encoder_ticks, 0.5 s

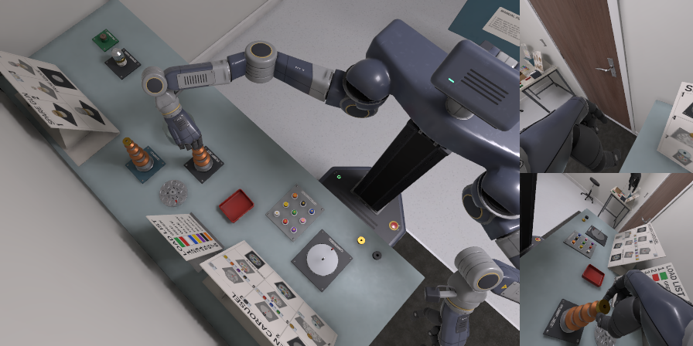R joints 63 91 -77 32 115 -109 -104, 472 -507 211, 1 0 -100, 14 99 0, 9, tips 15 30 124, 15 64 125, 7 44 71, -10 40 63, -21 39 57. L joints 65 95 -57 120 67 -111 106, 443 290 325, 29 -18 -94, -54 -84 0, 32, tips 16 -14 124, 15 -79 125, 6 -43 74, -10 -40 66, -21 -39 59. Torso joints 599. Base. Camera 671 -17 1300, -23 -24 -94, -71 70 0
2759,3078,1174,2415,3360,805,861,9,15,30,124,15,64,125,7,44,71,-10,40,63,-21,39,57,2793,3124,1400,3414,2808,785,3257,32,16,-14,124,15,-79,125,6,-43,74,-10,-40,66,-21,-39,59,599,0,0,2048

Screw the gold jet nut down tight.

2996,3040,1173,2805,3309,1175,1465,0,19,57,113,20,38,114,7,44,65,-10,40,59,-21,39,53,2792,3123,1398,3413,2807,787,3256,32,16,-14,124,15,-79,125,6,-43,74,-10,-40,66,-21,-39,59,599,0,0,2048
